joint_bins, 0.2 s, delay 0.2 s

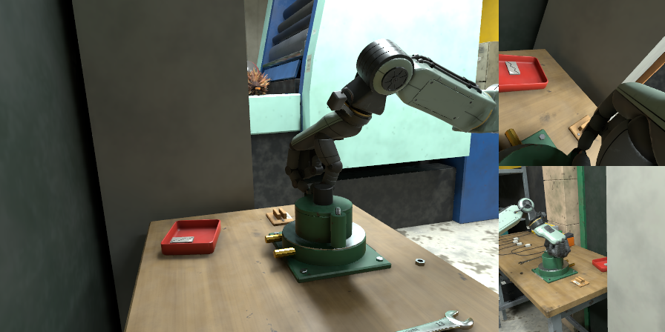R joints -13 24 87 -34 -94 70, 694 33 913, 10 5 -99, 47 -88 0, 1, tips 22 41 128, 25 67 132, 8 55 76, -14 52 68. Torso joints 693. Camera 896 643 1110, -14 -97 -21, -99 15 -5

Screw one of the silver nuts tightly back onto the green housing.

140 120 140 160 148 69 7 128 128 128 128 128 128 128 128 128 128 128 128 128
